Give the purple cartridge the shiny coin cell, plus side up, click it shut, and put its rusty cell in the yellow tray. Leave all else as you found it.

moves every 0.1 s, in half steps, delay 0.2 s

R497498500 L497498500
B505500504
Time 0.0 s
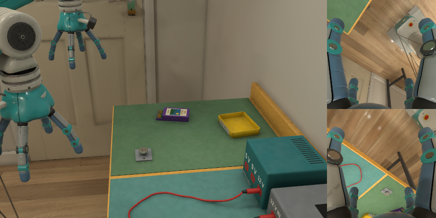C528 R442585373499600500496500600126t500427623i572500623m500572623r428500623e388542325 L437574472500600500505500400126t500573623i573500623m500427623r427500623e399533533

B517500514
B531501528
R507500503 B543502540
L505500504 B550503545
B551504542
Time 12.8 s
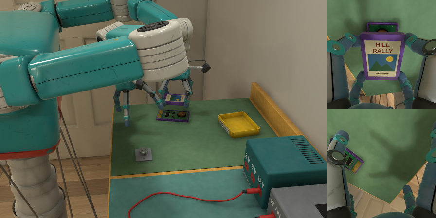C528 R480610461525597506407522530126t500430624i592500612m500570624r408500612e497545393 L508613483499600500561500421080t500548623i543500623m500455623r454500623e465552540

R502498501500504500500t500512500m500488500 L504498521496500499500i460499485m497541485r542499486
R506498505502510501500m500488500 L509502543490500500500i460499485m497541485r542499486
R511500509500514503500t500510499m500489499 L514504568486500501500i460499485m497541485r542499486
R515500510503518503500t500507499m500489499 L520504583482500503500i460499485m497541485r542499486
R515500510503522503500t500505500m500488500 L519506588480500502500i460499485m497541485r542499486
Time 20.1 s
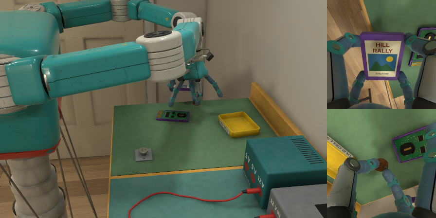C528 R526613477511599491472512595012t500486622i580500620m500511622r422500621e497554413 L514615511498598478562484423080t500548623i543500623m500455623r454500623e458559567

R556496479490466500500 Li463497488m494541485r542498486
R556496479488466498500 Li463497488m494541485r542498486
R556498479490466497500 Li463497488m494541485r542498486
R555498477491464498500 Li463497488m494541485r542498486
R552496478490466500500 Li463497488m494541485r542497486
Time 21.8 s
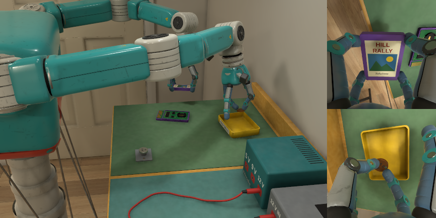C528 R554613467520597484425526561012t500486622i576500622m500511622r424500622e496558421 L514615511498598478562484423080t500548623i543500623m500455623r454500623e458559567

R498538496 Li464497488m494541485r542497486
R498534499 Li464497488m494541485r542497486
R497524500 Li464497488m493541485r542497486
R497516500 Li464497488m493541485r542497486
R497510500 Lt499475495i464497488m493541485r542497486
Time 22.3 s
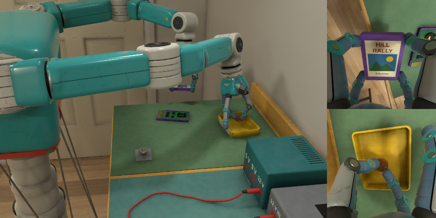C528 R554623466520597484424526560012t500486622i576500622m500511622r424500622e496563420 L514615511498598478562484423080t500548623i543500623m500455623r454500623e458559567

R498504499 Li464497488m493541485r542497486
R498500499 Li464497488m493541485r542497486
Li464497488m493541484r542497485
Li464497488m493541484r542497485
Li464497488m493541485r542497486
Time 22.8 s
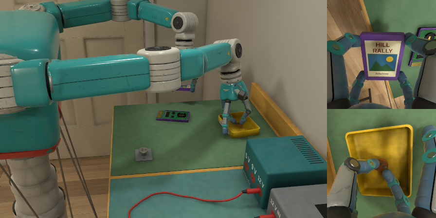C528 R554626466520597484424526560012t500486622i576500622m500511622r424500622e496564420 L514615511498598478562484423080t500548623i543500623m500455623r454500623e458559567

Rt500511494i501500499m500484490r499500499 Li464497488m493541485r542497485
R497498500t500503497i509500495m500494495r490500495 Li464497488m493541485r542497485
Rt500494500i515500491m500507500r485500491 Li464497488m493541485r542497485
R500496500t500491501i516500490m500512501r485500491 Li464497488m493541485r542497485
R500484500t500491502i513500491m500514503r489500492e499486502 Li464497488m493541485r542497485
R497466500t500495501i508500494m500508502r492500493 Li464497488m493541485r542497485
R493446497r495500496 Li464497488m493541485r542497485
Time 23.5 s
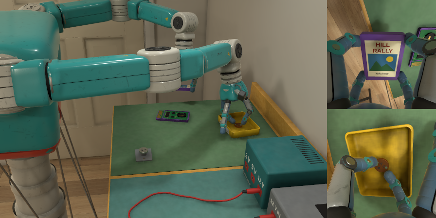C528 R554625466520597484424526560024t500480622i590500613m500518622r410500614e496565421 L514615511498598478562484423080t500548623i543500623m500455623r454500623e458559567

R484430492502504501500 Li465497489m493541485r542497486
R464438481503508503500 Li465497489m493541485r542497486
R434468467506514505500 Lt499475495i465497489m493541485r542497486
R413490455508518506500e508476401 Lt499475495i465497489m493541485r542497486
R404500450508520506500 Li465497489m493541485r542497486
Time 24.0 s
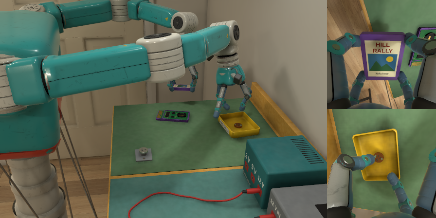C528 R546612463518597485428523565033t500477623i596500609m500523623r404500608e498554409 L514615511498598478562484423080t500548623i543500623m500455623r454500623e458559567

R399500449508522506500 Li465497489m493541485r542497486
R399502449509522508500 Li465497489m493541485r542497486
R399502449509522508500 Li465497489m493541485r542497486
R399502449509522508500e481490422 Li465497489m493541485r542497486
R398502451509522508500 Li465497489m493541485r542497486
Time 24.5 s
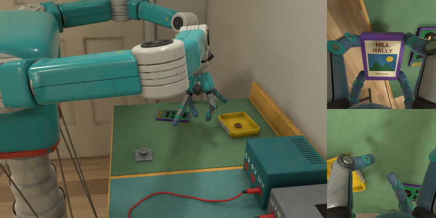C528 R522612450511599490440514578033t500477623i596500609m500523623r404500609e497551388 L514615511498598478562484423080t500548623i543500623m500455623r454500623e458559567

R400504452508522509500 Li465497489m493541485r542497486
R403508452508522509500 Li465497489m493541485r542497486
R407516453508520506500 Li465497489m493541485r542497486
R418518459506516505500 Li465497489m492541485r542497486
R441516471505512507500 Lt499475495i465497489m492541485r542497485
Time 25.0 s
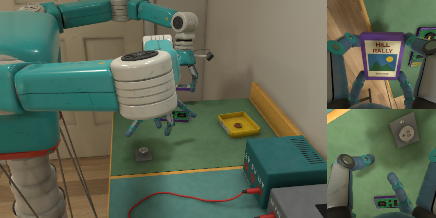C528 R493615435503600498458503591033t500477623i596500609m500523623r404500609e490550364 L514615511498598478562484423080t500548623i543500623m500455623r454500623e458559567

R463512483503508505500 Lt499475495i465497489m492541485r542497485
Lt499475495i465497489m492541485r542497485
Lt499475495i465497489m492541485r542497485
Lt499475495i465497489m492541485r542497486
R498498499 Lt499475495i465497489m492541485r542497486
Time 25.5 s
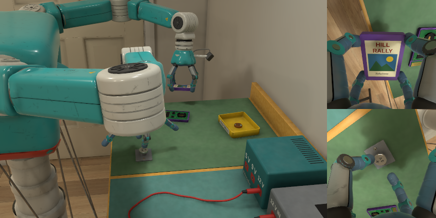C528 R484618430500600500464500593033t500477623i596500609m500523623r404500609e487552359 L514615511498598478562484423080t500548623i543500623m500455623r454500623e458559567

R500504500 Lt499475495i465497489m492541485r542497485
R503518503 Lt499475495i465497489m492541485r542497485
R505526504 Lt499475495i466497489m492541485r542497485
R502526501 Lt499475495i466497489m492541485r542497486
R498518499 Lt499475495i466497489m492541484r542497485
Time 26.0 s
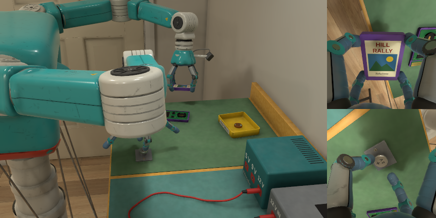C528 R484621431500600500464500593033t500477623i596500609m500523623r404500609e488553359 L514615511498598478562484423080t500548623i543500623m500455623r454500623e458559567

R498508499 Lt499475495i466497489m492541484r542497485
Li466497490m492541485r542497486
Li466497490m492541485r542497486
Li466497490m492541485r542497486
Rt500504500m500495500 Li466497490m492541485r542497486
Li466497490m492541485r542497486
Rt500504500m500495500 Li466497490m492541485r542497486
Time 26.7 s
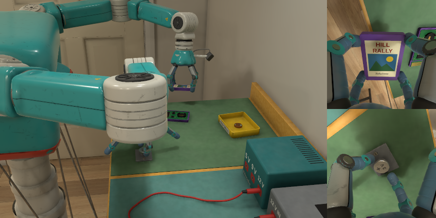C528 R485624431500600500464500593032t500477623i596500609m500523623r404500609e488556360 L514615511498598478562484423080t500548623i543500623m500455623r454500623e458559567

Rt500504500m500495500 Li466497490m492541485r542497486
Rt500504500m500495500 Li466497490m492541485r542497486
Rt500504500m500495500 Li466497490m492541485r542497486
Rt500501500m500497499 Li466497490m492541485r542497486
Rt500505497i499500501m500491495r501500501 Li466496490m492541485r542497486
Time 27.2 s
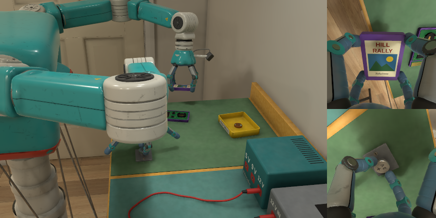C528 R485624431500600500464500593021t500483623i596500609m500517623r404500609e488556360 L514615511498598478562484423080t500548623i543500623m500455623r454500623e458559567

Ri498500502r503500502 Li466496490m492541485r542497486
Rt500507497i497500503m500491496r503500503 Li466496490m492541485r542497486
Rm500493498r503500502 Li466496490m492541485r542497486
Rt500505499i497500502m500492497r505500504 Li466496490m492541485r542497486
Rt500505498i497500502m500491496 Li466496490m492541485r542497486
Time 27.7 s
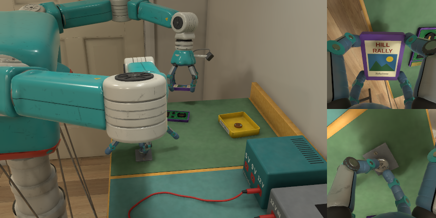C528 R485624431500600500464500593012t500487621i594500611m500512621r406500611e488556360 L514615511498598478562484423080t500548623i543500623m500455623r454500623e458559567

R497494500t500506497i497500502m500489494r505500504 Li466496490m491541485r542497486
R497482500t500507497i495500504m500488494r505500503e499486502 Li466496490m491541485r542497486
R504468508501502498500t500508496i494500504m500487493e500474510 Li466496490m491541485r542497486
R516460528501508498500t500509495m500486492r503500502e510478526 Li466496490m491541485r542497486
R528466551500516500500t500510494i496500502m500485491r505500503 Li467496490m491541485r542497486
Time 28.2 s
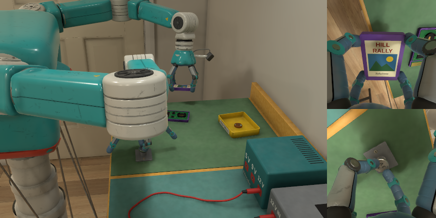C528 R485620432500600500464500593012t500486622i588500615m500511622r414500616e488552360 L514615511498598478562484423080t500548623i543500623m500455623r454500623e458558567

R541478577500524500500t500511494i495500503m500484491r505500503 Li467496490m491541485r542497486
R548494590500530500500t500512493i494500503m500483489 Lt499476496i467496490m491541485r542497486
R551498596500532500500t500513493m500482489r504500502 Lt499476496i467496490m491541485r542497486
R551498596500532500500t500514492i495500503m500481487r504500502 Lt499476496i467496490m491541485r542497486
R551496596500530500500 Li467496490m491541485r542497486
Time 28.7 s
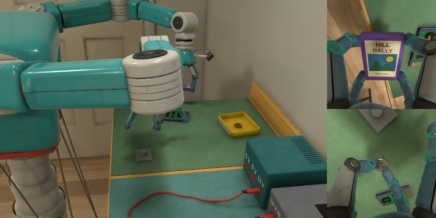C528 R495616450500600500484500599011t500486622i581500619m500511622r419500619e495552375 L514615511498598478562484423080t500548623i543500623m500455623r454500623e458559567

R551500593501528498500i497500502r503500502 Li467496490m491541485r542497486
R549508589501526498500 Li467496490m491541485r542496486
R544512577501520498500 Lt499476496i467496490m491541485r542496486
R531512556501512498500 Lt499476496i467496490m491541485r542496486
R519508534501506498500 Lt499476496i467496490m491541485r542496486
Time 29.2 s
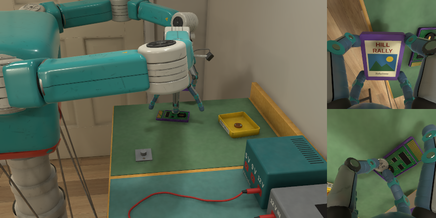C528 R510618478499600500512501599011t500486622i577500622m500511622r423500622e498557406 L514615511498598478562484423080t500548623i543500623m500455623r454500623e458559567

R507502513 Lt499476496i467496490m491541485r542496486
Re499492502 Lt499476496i467496490m491541485r542496486
Lt499476496i467496490m491541485r542496486
Lt499476495i467496490m491541484r542496485
R498502499 Lt499476495i467496490m491541484r542496485
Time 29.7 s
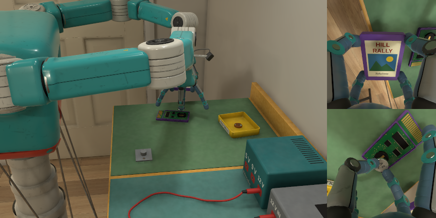C528 R512620482500600500515500599011t500486622i576500622m500511622r424500622e498557411 L514615511498598478562484423080t500548623i543500623m500455623r454500623e458558567

R500512500 Lt499476496i467496491m491541485r542496486
R499518502 Lt499476496i467496491m491541485r542496486
R499516502 Lt499476496i467496491m491541485r542496486
R497512500 Lt499476496i467496490m491541485r542496486
R498510499 Lt499476496i467496490m491541485r542496486
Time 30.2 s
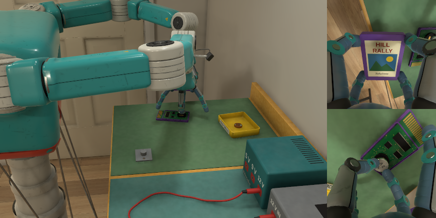C528 R512623482500600500515500599011t500486622i576500622m500511622r424500622e498559412 L514615511498598478562484423080t500548623i543500623m500455623r454500623e458559567

R498506499 Lt499476496i467496491m491541485r542496486
Lt499476496i467496491m491541485r542496486
Lt499476496i467496491m491541485r542496486
Lt499476496i467496491m491541485r542496486
Lt499476496i467496491m491541485r542496486
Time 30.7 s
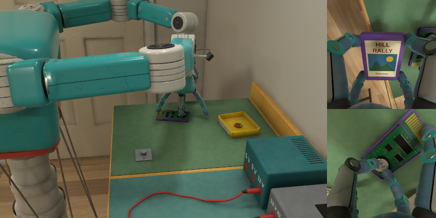C528 R512625482500600500515500599011t500486622i576500622m500511622r424500622e498560412 L514615511498598478562484423080t500548623i543500623m500455623r454500623e458559567

Rt500512493i501500499m500483489r498500499 Lt499476496i467496491m491541485r542496486
R499500502t500504496i507500496m500493494r492500495 Lt499476496i468496491m491541485r542496486
Rt500493500i512500493m500508500r489500493 Lt499476496i468496491m490541485r542496486
R498498499t500488501i515500491m500516502r485500490 Lt499476496i468496491m490541485r542496486
R498490499t500486502i513500491m500518503r487500491 Lt499476496i468496491m490541485r542496486
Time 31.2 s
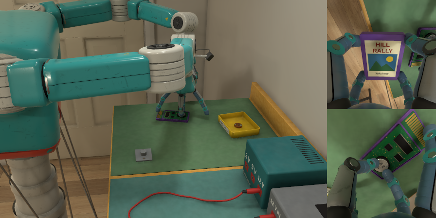C528 R512625482500600500515500599012t500486622i579500620m500511621r420500620e498561412 L514615511498598478562484423080t500548623i543500623m500455623r454500623e458559567

R498476499t500489502i510500492m500512502r490500492 Lt499476496i468496491m490541485r542496486
R495460496t500496500i505500496 Lt499476496i468496491m490541485r542496486
R488444490t500501500m500501500 Lt499476496i468496491m490541485r542496486
R475444477500496500500t500502500i503500497 L496496492t499476496i468496491m490541485r542496486
R457458455500490500500t500501500 L491494472506500499500t499476496i468496491m490541485r542496486
